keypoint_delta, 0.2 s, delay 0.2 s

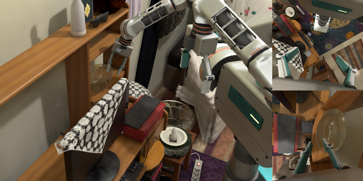R -65 983 1522, -29 96 3, -95 -29 11, 43. L 224 629 940, 0 100 0, 32 0 -95, 144. Camera 1307, 3 59 81, 100 -5 0

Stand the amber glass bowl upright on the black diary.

R488540502500501500500501500 L500500500
